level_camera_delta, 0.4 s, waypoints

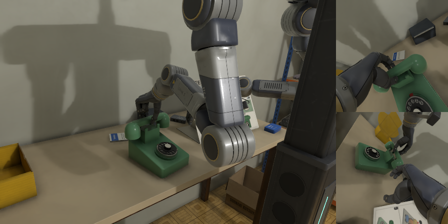R 146 366 890, -34 93 12, -92 -30 -23, 63, tips 14 7 125, 24 85 125, 6 86 126, -9 40 66, -21 39 59. L -57 331 822, -7 99 9, 71 11 -70, 25, tips 16 -28 124, 24 -68 125, 6 -68 125, -10 -43 56, -22 -42 51. Base. Camera 489, 2 34 94, 100 -5 0

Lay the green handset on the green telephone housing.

R500500500500500500501t500500500i500501500m500500500r500500500l501501500 L500510500499500499486t502478492i499511497m500511496r500500500l501500501 B500500500
